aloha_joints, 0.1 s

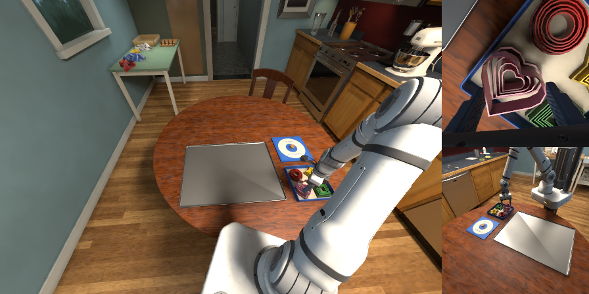R joints 17 34 122 0 24 94, 478 -131 823, 0 0 -100, 93 -36 0, 71. Torso joints 488. Base. Camera -2 175 1517, 62 22 -75, 33 -94 0
[0.303, 0.591, 2.134, 0.003, 0.419, 1.632, 0.65, 0.488, 0.000, 0.000, 0.000]

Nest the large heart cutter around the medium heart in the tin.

[0.316, 0.598, 2.124, 0.003, 0.422, 1.688, 0.62, 0.488, 0.000, 0.000, 0.000]
